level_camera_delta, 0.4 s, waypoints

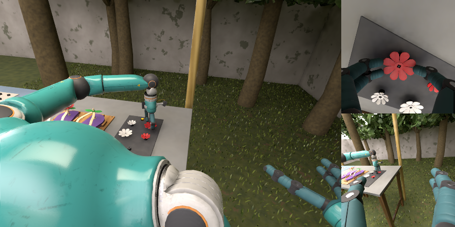R 301 295 289, -20 7 98, 98 8 19, 126, tips 0 -75 146, 12 74 147, -12 74 147. L -73 533 791, 0 100 0, 27 0 -96, 54, tips 0 36 133, 12 -34 134, -12 -34 134. Base. Camera 551, 3 50 86, 100 -6 0

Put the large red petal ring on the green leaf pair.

R500500500 L500501500500500500493t500495498i500503499m500502500 B500500500
